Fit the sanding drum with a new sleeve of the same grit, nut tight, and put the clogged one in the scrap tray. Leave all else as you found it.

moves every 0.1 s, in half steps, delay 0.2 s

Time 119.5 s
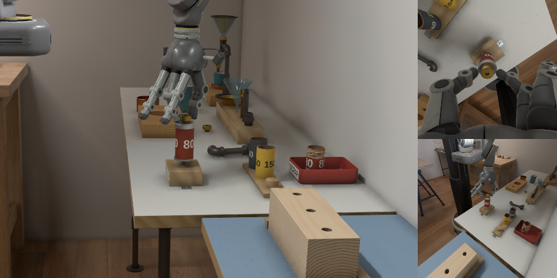C514 R489585663500600500452500412039t500468676i530615665m500530678r470620661e438437695

R500500500501396499500i500505496r500503497
R499500499501396499500i500505496
R497500500500396500500i500505496
R500498500500398500500i500505496
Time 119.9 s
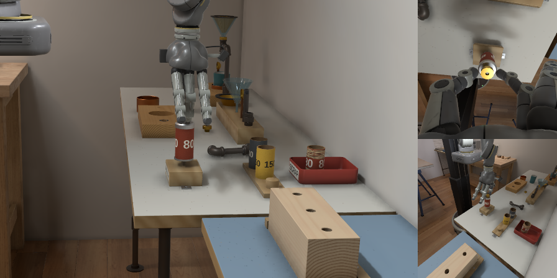C514 R489585663500600500531500405039t500468676i530619662m500530678r470623658e435436685

R500498500500396500500
R500500500500396500500
R500500500500396500500i500502498
R500500500501396501500
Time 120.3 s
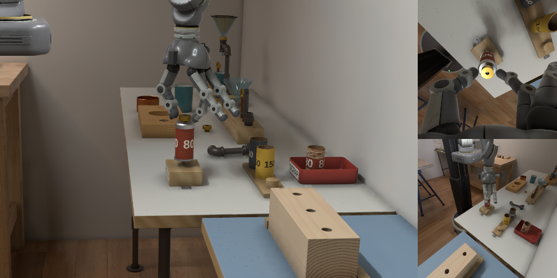C514 R489584663500600500591500457039t500468676i530623658m500530678r470623659e432435677

R500500500501398501500
R500500500500398500500
R500500500500396500500
R499500501500396500500
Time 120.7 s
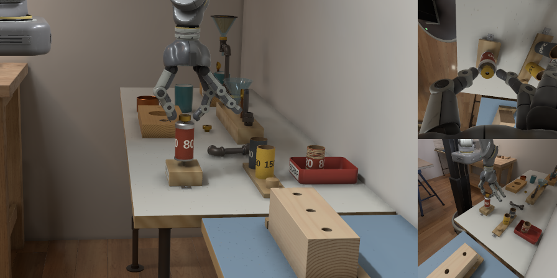C514 R489584663500600500593500536039t500468676i530623659m500530678r470623659e430436669

R500500500500396500500
R500500500500396500500
R500502500500396500500e487512460
R499502499500396500500
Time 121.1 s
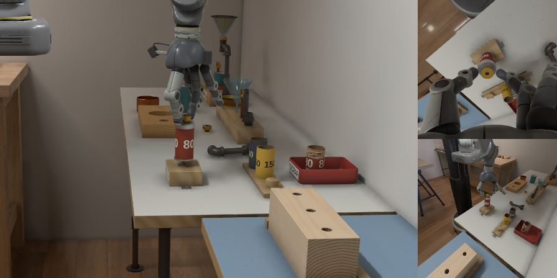C514 R489584663500600500537500593039t500468676i530623659m500530678r470623659e428438662

R499500499500396500500
R500500500500396500500
R501500501500396500500
R501500501500396500500
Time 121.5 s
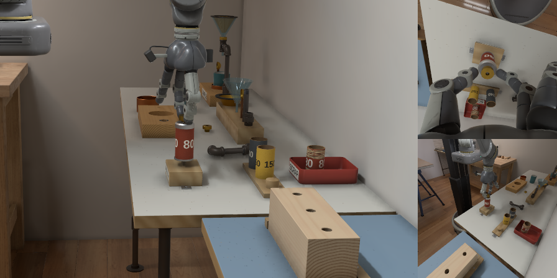C514 R489585663500600500458500591039t500468676i530623659m500530678r470623659e425440654

R500500500500400500500
R500500500500414500500
R499500501500434500500
R500500500500464500500
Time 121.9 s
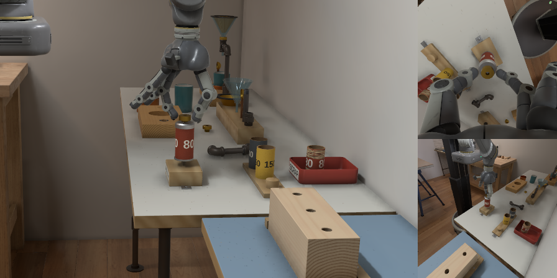C514 R489585663500600500406500534039t500468676i530623659m500530678r470623659e423443647

hold
hold
hold
Rt500504500i500502498m500495500r500502498
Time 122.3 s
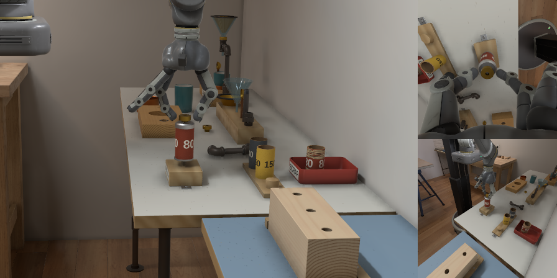C514 R489585663500600500401500511039t500468676i530623659m500530678r470623659e422444645

hold
R499500501500502500500t500504500m500495500
Rt500504500m500495500
R500498500t500504500m500496500
R500498500500506500500t500504500
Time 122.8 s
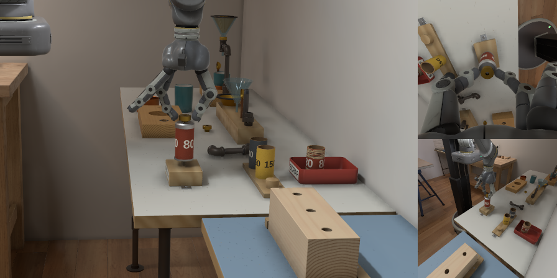C514 R489585663500600500401500512031t500471676i530622659m500525678r470622660e422444645

R500500500500528500500t500503499i500502498m500494498r500502498
R500500500500554500500t500507498i500498501m500487496r500499501e503496509
R500500500500580500500t500510496i500494505m500482493r500495504
R500500500500598500500i500492506m500484494r500492506
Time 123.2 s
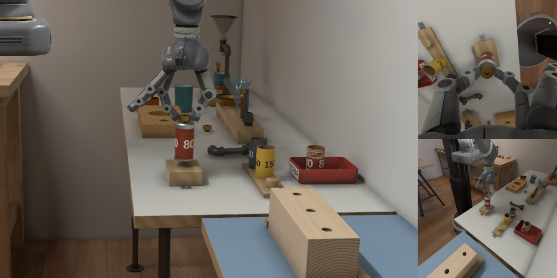C514 R489585663500600500402500522027t500473676i530622660m500523678r470621660e423444646

R501498499500604500500t500511497i500494505m500483494r500491507
R501498499500604500500t500511497i500496503r500492506
R500498500500604500500i500498501r500492505
R500498500500604500500i500498501r500496502
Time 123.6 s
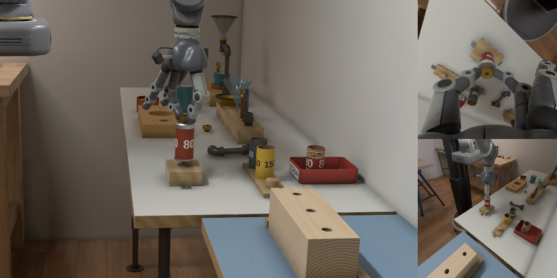C514 R489585663500600500440500580024t500475675i530611668m500522678r470614666e424442651

R500500500500604500500r500498501
R500500500500604500500i500496502r500495503
R499498499500604500500i500495503r500493504
R500500500500604500500i500495503r500494503
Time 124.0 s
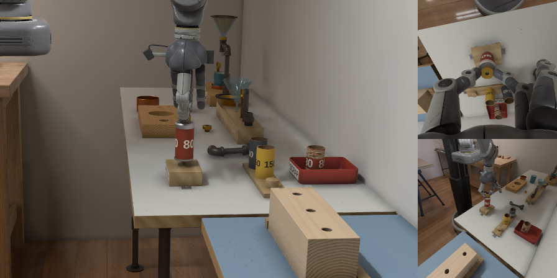C514 R489585663500600500517500599024t500475675i530608670m500522678r470607670e427439658

R500500500499604501500i500495503
R500498500499604501500r500497501
R499500499500604500500r500496502e507494529
R497500500500604500500
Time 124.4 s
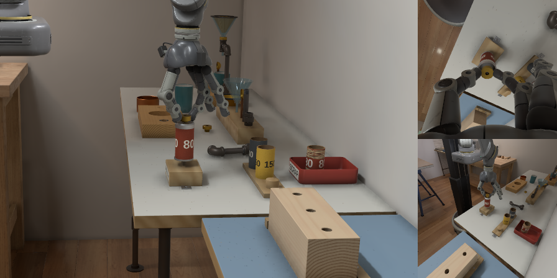C514 R489585663500600500583500555024t500475675i530603673m500522678r470600674e429437666

R497500500500604500500r500496502
R499500501500604500500
R499500501500604500500
R499500501500604500500
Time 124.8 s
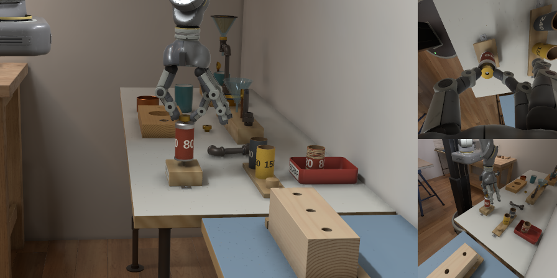C514 R489585663500600500597500477024t500475675i530601674m500522678r470597676e432436674

R499500501500604500500
R499500501500604500500
R499500501500604500500e510502532
R499500501500604500500
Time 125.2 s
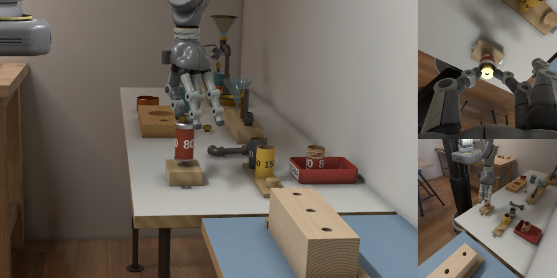C514 R489585663500600500550500413024t500475675i530601674m500522678r470595676e434436682

R499500501500604500500
R499500501500604500500
R500500500501604501500
R500500500501604501500
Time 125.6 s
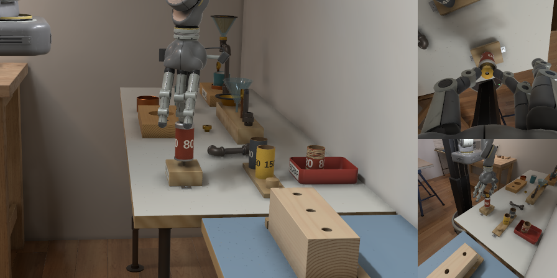C514 R489585663501600500471500404024t500475675i530601674m500522678r470595676e436436690

R499500501499604501500
R499500501497604500500
R500500500500604500500e510514540
R500500500500604500500
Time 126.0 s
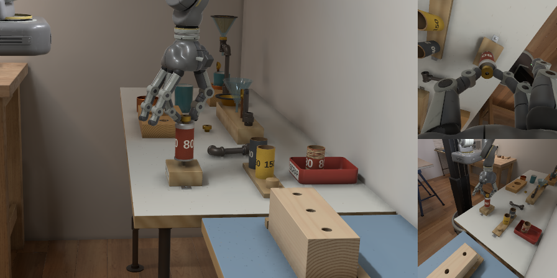C514 R489585663500600500410500456024t500475676i530601674m500522678r470595676e439439700

R500500500500604500500
R500500500500600500500
R500500500500586500500
R500500500499566501500
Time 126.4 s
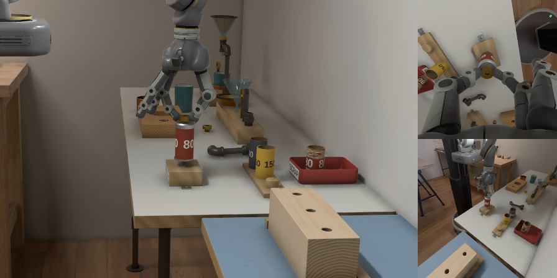C514 R489585663500600500406500535024t500475676i530601674m500522678r470595676e442443711

R500500500499536501500
hold
hold
Rt500508497m500487495
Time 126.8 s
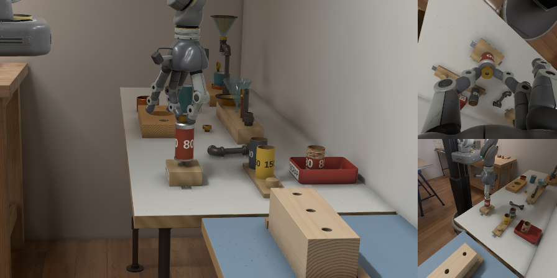C514 R489585663500600500435500576024t500475676i530601674m500522678r470595676e444447718

R500500500500494500500t500503499m500495499
R500500500500472500500t500499500m500501500
R500500500500444500500t500498500m500502500
R500500500500420500500t500497500m500503500
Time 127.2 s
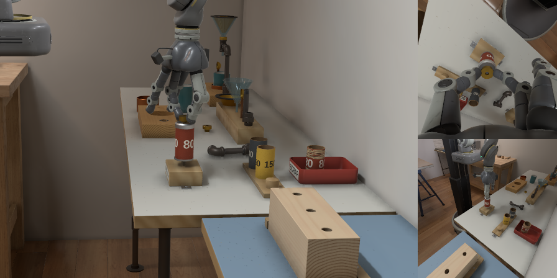C514 R489585663500600500434500575024t500475676i530601674m500522678r470595676e444447718

R500500500500402500500t500496500m500504500
R500498500501396499500t500494500i500512493m500506500r500514492
R499498499501396499500t500496500i500514491r500522487
R500500500500396500500i500512492m500503500r500523486
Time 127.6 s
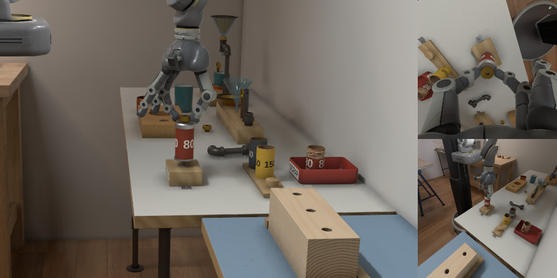C514 R489585663500600499404500526031t500472676i530601674m500526678r470595676e442443711

R501500501500396500500i500512490r500516489
R500500500500396500500i500513490r500509492
R499498499500396500500r500505495
R500500500500396500500i500508493r500503497
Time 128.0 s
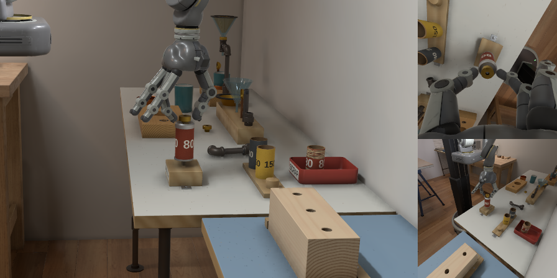C514 R489585663500600500415500448039t500468676i530613667m500530678r470619662e439439701

R499500501501396501500r500503497
R500500500501396501500r500503497e486492450
R500500500501396499500r500503497
R499500499501396499500r500503497
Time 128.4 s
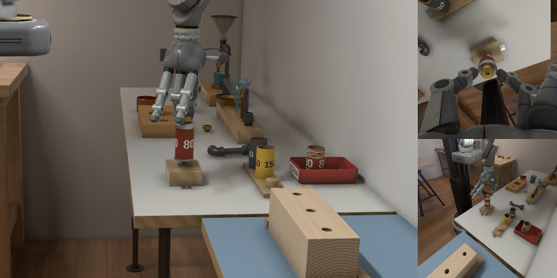C514 R489585663500600500480500402039t500468676i530624657m500530678r470620661e437437692

R499500501500396500500r500503497
R501498501500396500500r500503497
R500498500500396500500
R499500499500396500500r500505496
